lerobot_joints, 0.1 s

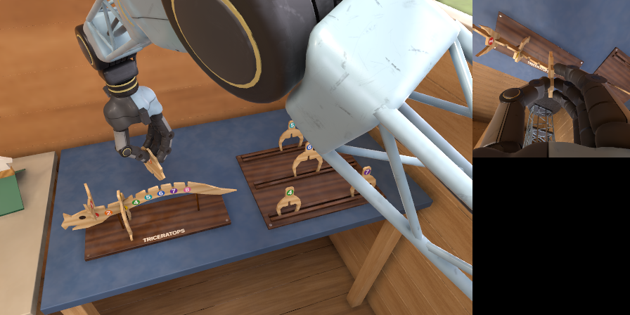R joints -48 54 -22 68 15 63 85, 743 479 252, 2 -8 -100, 53 -84 8, 1, tips 0 -13 176, 30 12 178, 0 12 178, -30 12 178. Torso joints 595. Camera 125 372 778, 72 -13 -68, -18 -98 -1
{"j1.pos": -47.9, "j2.pos": 53.9, "j3.pos": -21.7, "j4.pos": 67.5, "j5.pos": 14.5, "j6.pos": 63.0, "j7.pos": 85.3, "grip.pos": 1, "thumb_x.pos": 0.0, "thumb_y.pos": -12.7, "thumb_z.pos": 175.7, "index_x.pos": 30.3, "index_y.pos": 11.6, "index_z.pos": 177.7, "middle_x.pos": 0.0, "middle_y.pos": 11.8, "middle_z.pos": 177.9, "ring_x.pos": -30.3, "ring_y.pos": 11.9, "ring_z.pos": 178.0, "t1.pos": 594.6}

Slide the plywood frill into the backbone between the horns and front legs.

{"j1.pos": -51.2, "j2.pos": 57.1, "j3.pos": -23.8, "j4.pos": 60.9, "j5.pos": 16.1, "j6.pos": 67.6, "j7.pos": 98.0, "grip.pos": 0, "thumb_x.pos": 0.0, "thumb_y.pos": -1.8, "thumb_z.pos": 171.5, "index_x.pos": 30.3, "index_y.pos": 5.7, "index_z.pos": 175.2, "middle_x.pos": 0.0, "middle_y.pos": 5.9, "middle_z.pos": 175.9, "ring_x.pos": -30.3, "ring_y.pos": 5.8, "ring_z.pos": 175.8, "t1.pos": 594.5}
